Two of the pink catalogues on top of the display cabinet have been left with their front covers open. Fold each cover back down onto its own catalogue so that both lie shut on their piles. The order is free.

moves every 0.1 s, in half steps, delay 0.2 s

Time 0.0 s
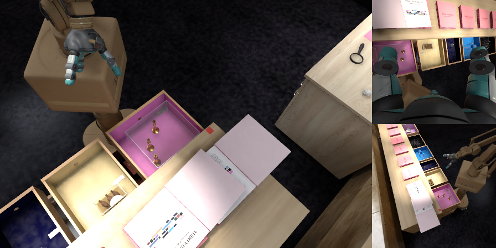C563 R432660375502579438401492486133t500420620i570540620m430540620e364597491

hold
R500504500
R500512500e500512500
R500524500e500528500
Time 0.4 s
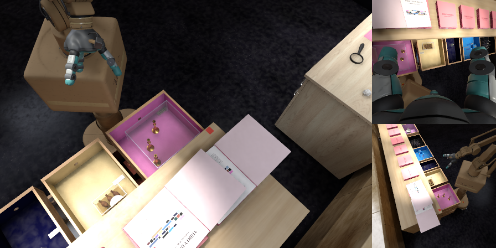C563 R432660375502579438401492486133t500420620i570540620m430540620e364597491

R500538500e500540500
R500548500e500542498
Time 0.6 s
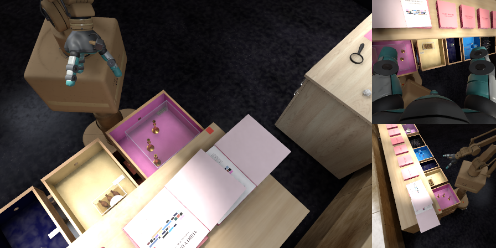C563 R432664375502579438401492486133t500420620i570540620m430540620e364600491

R500552500e502542498
R500550500e502542498
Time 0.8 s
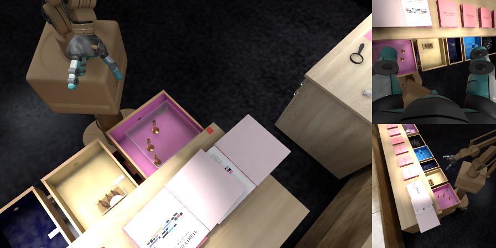C563 R432669375502579438401492486133t500420620i570540620m430540620e364604491

R500546500e500542498
R500540500e500542500
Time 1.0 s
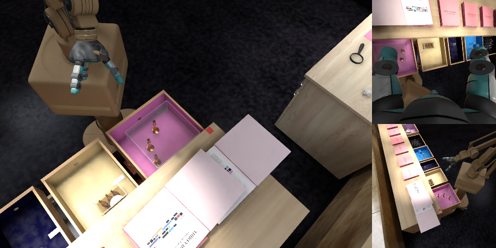C563 R432673375502579438401492486133t500420620i570540620m430540620e364609491

R500540500e500542500
R500542500e500542500
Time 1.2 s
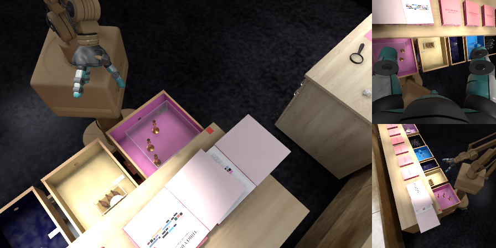C563 R432678375502579438401492486133t500420620i570540620m430540620e364613491

R500540500e500544500
R500542500e500544500
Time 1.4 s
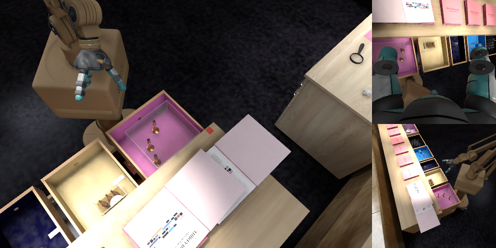C563 R432682375502579438401492486133t500420620i570540620m430540620e364617491

R500542500e500544500
R500542500e500544500
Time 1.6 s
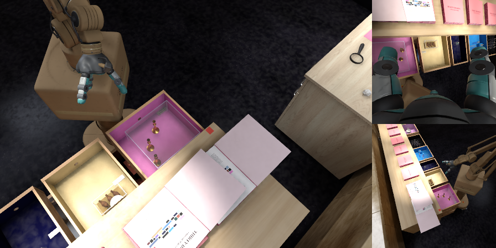C563 R432687375502579438401492486133t500420620i570540620m430540620e364622491

R500540500e500544500
R500542500e500544500
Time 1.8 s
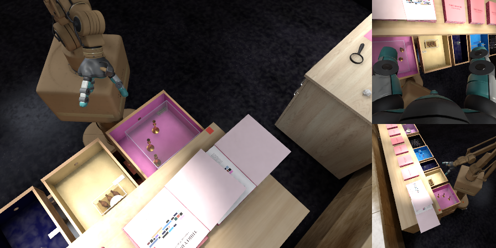C563 R432690375502579438401492486133t500420620i570540620m430540620e364626491

R500542500e500544500
R500534500e498544502
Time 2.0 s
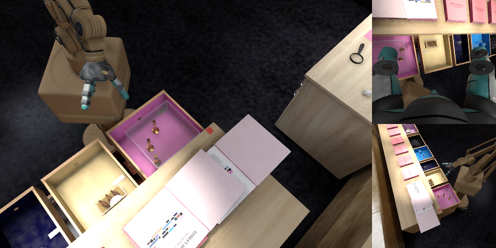C563 R432695375502579438401492486133t500420620i570540620m430540620e364631491

R500520500e498534502
hold
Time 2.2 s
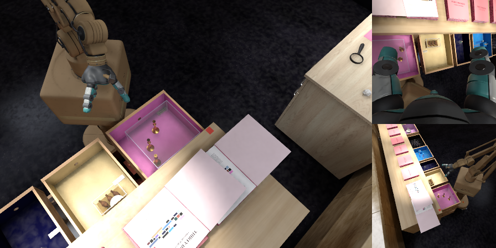C563 R432699375502579438401492486133t500420620i570540620m430540620e364635491

hold
hold
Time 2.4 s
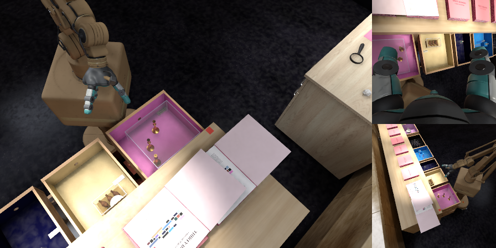C563 R432700375502579438401492486133t500420620i570540620m430540620e364638491

hold
hold
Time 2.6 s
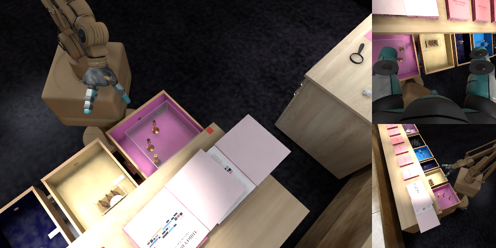C563 R432700375502579438401492486133t500420620i570540620m430540620e364637491

R521506514495492506500t500502500i498499500m502499500
R545512532491482511500t500506500i495497500m505497500
R567518554488472517500t500509500i492496500m508496500
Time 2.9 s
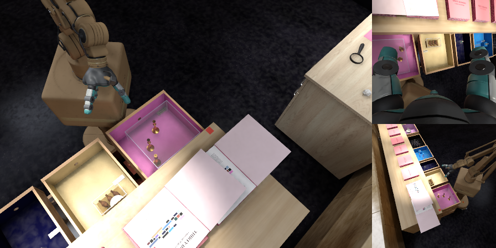C563 R433700376502578438402490484133t500420620i569540620m431540620e363637491

R578522568486468519500t500510499i491495499m509495499
R586522570486466521500t500511499i491495499m509495499
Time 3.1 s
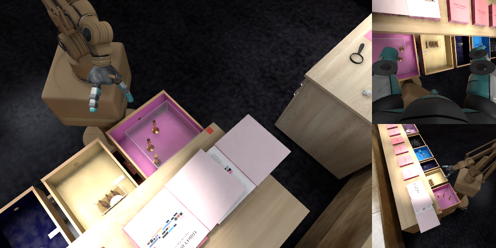C563 R440702381504576435404484476128t500425620i564537620m436537620e359637487

R592520565488466521500t500511500i491495500m509495500
R600520546490466521500t500511500i491495500m509495500
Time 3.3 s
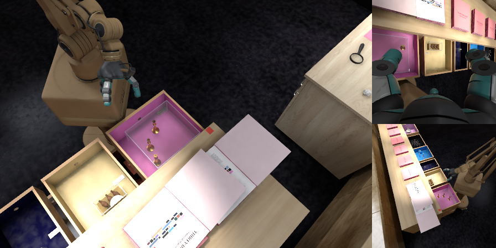C563 R446703386505573432408477468118t500430620i560535620m440535620e357636480

R609522520490466519500t500511500i490494500m510494500
R608528488490464517500t500511500i490494500m510494500
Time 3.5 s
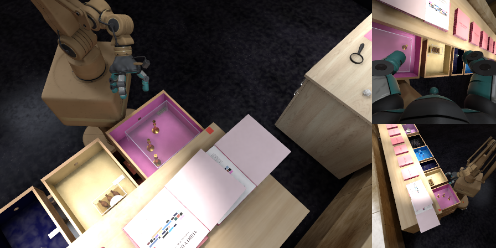C563 R456705393508570429414468459106t500437620i555532620m445532620e361633472

R604532463490464517500t500512500i490494500m510494500
R592538442493462515500t500512500i490494500m510494500
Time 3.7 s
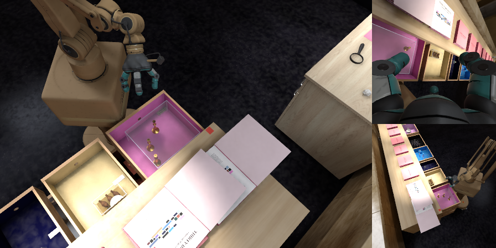C563 R470709393513567427425459448090t500445620i548528620m452528620e371630467

R579544429493460515500t500512500i490494500m510494500
R564548418491460515500t500512500i489494500m511494500
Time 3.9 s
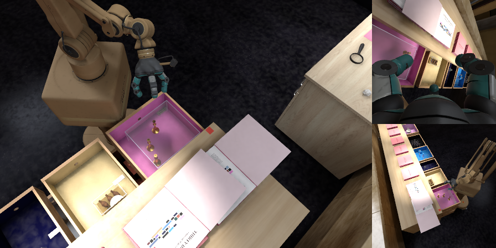C563 R478711389517566427432454443080t500450620i544526620m456526620e383628462

R552552412490460517500t500511500i489494500m511494500
R539558407490458517500t500503499i496497499m504497499
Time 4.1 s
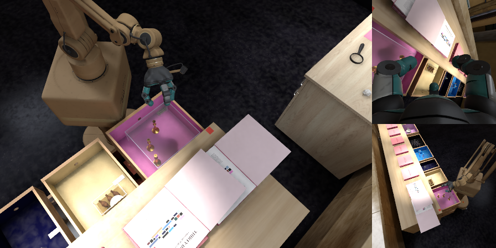C563 R485716382523565428444449435067t500458620i539522620m461522620e393628458

R525562404491456515500t500509497i488493495m512493495
R511566405491458515500t500502500i498499500m502499500
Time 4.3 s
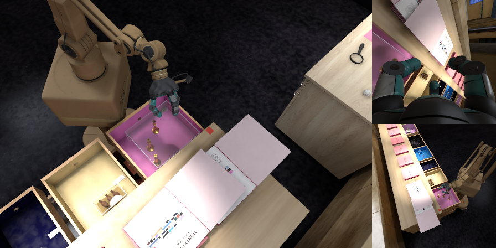C563 R492724370531564430460442429053t500464620i532519620m468519620e402629452

R499570407491458515500t500502500i496498499m504498499
R488574411488458517500t500507497i491495496m509495496
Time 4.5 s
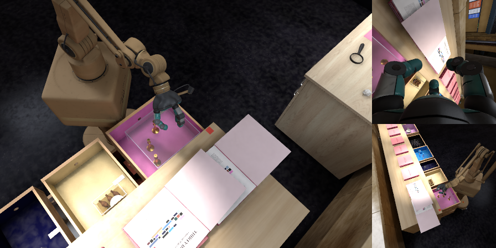C563 R493730361538564433475438426044t500468618i528516618m472516618e409631445

R478578416488458517500t500499500i501500500m499500500
R469584425489458515500t500503499i496498499m504498499
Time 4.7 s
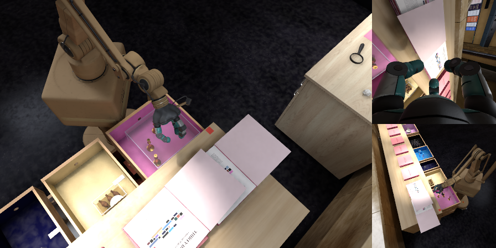C563 R493736354543564436486435426044t500467619i528516618m472516618e415635436

R460586432491460515500t500496502i505503503m495503503
R453584443491462515500
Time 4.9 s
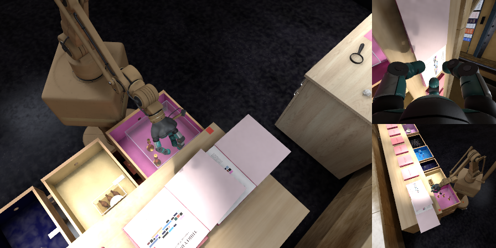C563 R491745345548564440501431428038t500470618i525514617m475514617e419640426

R450580453491464515500
R457564468493472511500
